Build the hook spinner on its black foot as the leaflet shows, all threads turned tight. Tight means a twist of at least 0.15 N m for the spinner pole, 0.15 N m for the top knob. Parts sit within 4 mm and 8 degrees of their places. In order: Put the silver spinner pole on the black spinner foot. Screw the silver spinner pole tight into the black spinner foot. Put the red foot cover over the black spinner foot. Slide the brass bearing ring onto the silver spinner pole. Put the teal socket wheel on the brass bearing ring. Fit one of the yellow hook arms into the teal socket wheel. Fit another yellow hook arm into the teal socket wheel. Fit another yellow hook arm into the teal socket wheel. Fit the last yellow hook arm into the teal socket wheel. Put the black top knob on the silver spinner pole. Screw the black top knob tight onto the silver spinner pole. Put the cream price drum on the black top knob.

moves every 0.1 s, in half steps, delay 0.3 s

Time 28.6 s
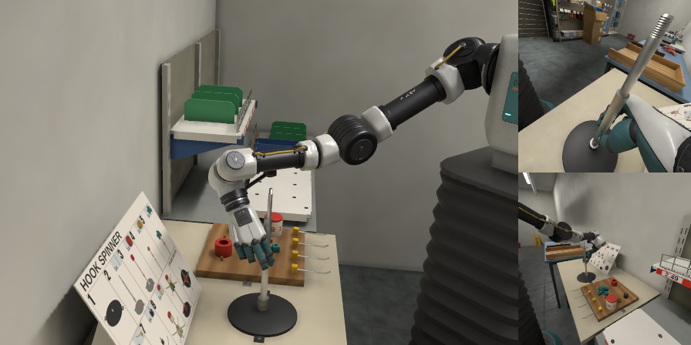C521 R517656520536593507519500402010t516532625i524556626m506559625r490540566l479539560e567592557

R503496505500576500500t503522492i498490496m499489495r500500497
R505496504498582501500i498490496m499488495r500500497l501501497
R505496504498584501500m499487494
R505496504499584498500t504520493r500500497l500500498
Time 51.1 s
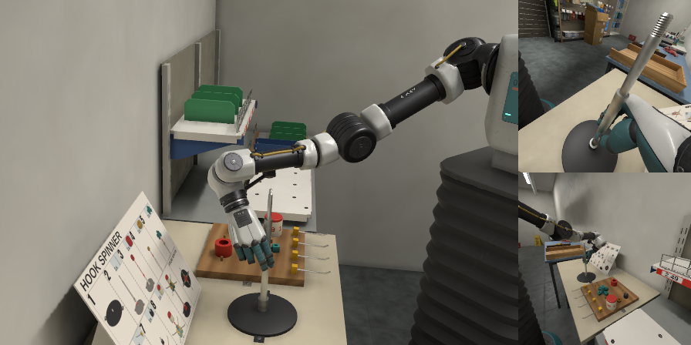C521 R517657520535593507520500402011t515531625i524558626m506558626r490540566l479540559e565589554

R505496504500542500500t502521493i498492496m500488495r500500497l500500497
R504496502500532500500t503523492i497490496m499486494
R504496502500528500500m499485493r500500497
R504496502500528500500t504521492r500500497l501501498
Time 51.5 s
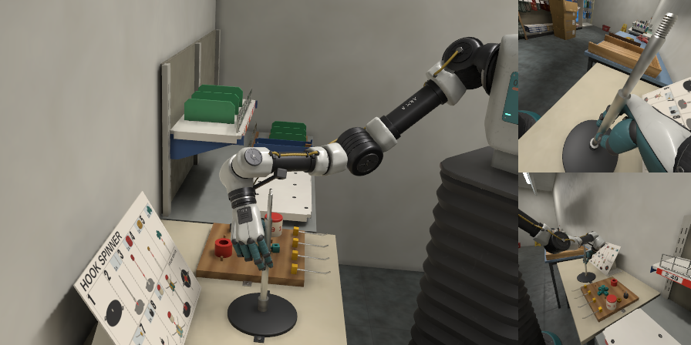C521 R517657521536593497491501400008t514533624i524555625m506558626r490540565l479540559e574602568

R504496502500528500500t503514495i499494497m499488494l501501498
R504496502500526500500t504516494i499493497m498487494r500500497l501501498
R505498504500538500500t504520493i499491496m498486493l500500498
R505498507500562500500t504521492r500500497l500500498
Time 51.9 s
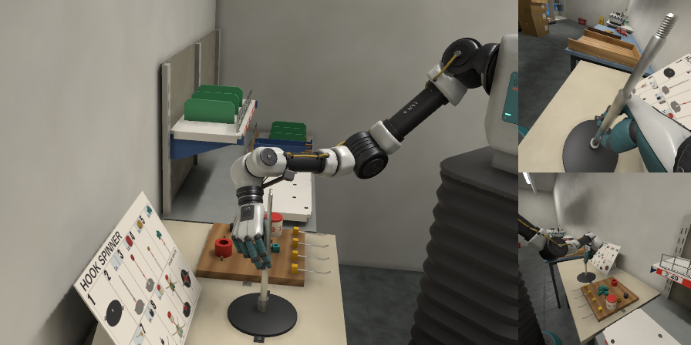C521 R517657521534593490470500405007t514534624i523555625m507558626r490540561l479540556e580607576

R506496505500578500500m500486493l500500498
R509496506500582500500m500485493r500501498l500500498
R508496504500584500500
R509496503500588500500
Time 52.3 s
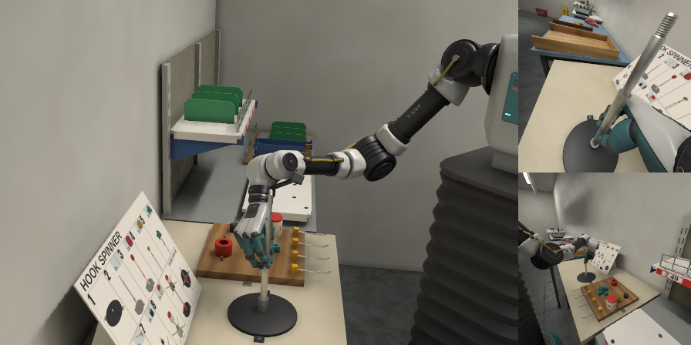C521 R517657521528593478438500422006t515535624i524554625m505558626r491540559l479541553e588612585

R509496503501588502500m500484492r499501499l500501499
R509496503503588501500
R511496502502590499500
R511496502502592499500t503519493i497490496m501483492r500502499
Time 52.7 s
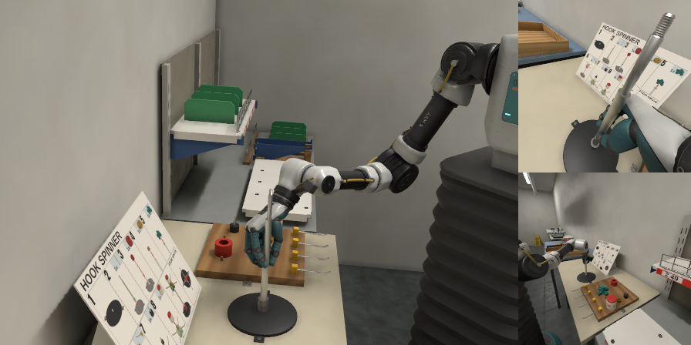C521 R518657521510593465404500473006t515535623i524555625m505559626r491541557l479541552e604620586

R513496501502598499500
R512496499502604499500
R512496496502608499500m498484492
R513496494502612499500
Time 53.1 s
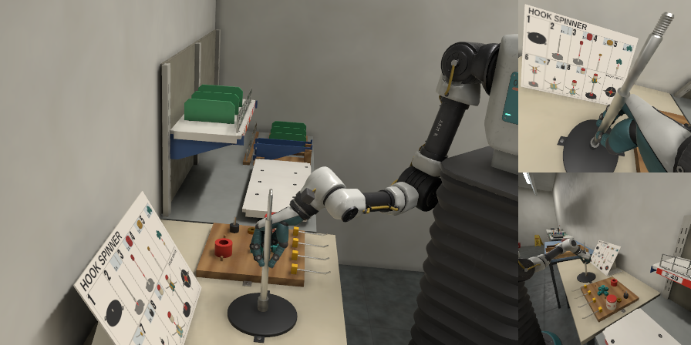C521 R518657521486593466408500538007t516535624i524555625m507559626r490543556l478542551e617625569

R510496493502612499500
R509496492502606499500
R509496492501600497500
R507496493501590497500
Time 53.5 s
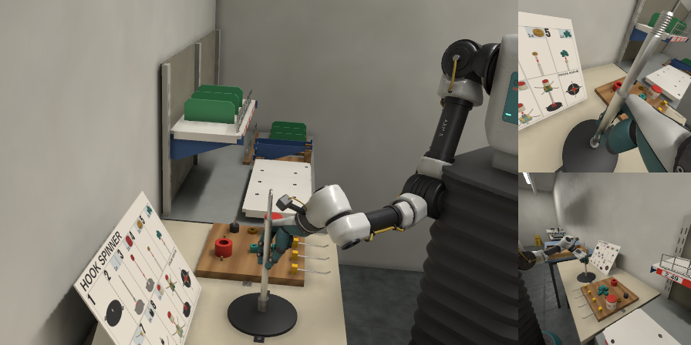C521 R518657521466593486463501593007t516534624i524556625m508558626r490543556l478542551e615621547

R507496493501576497500
R505496494501566497500
R507494495499542498500
R508494497499516498500
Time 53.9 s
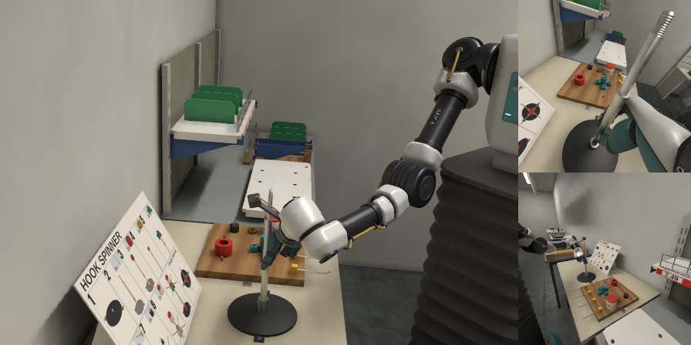C521 R518657521465593511531500595007t516534624i524555625m508558626r490543556l478542551e597608532

hold
hold
R504496499500500500500t501521492i498491497m498485492
hold
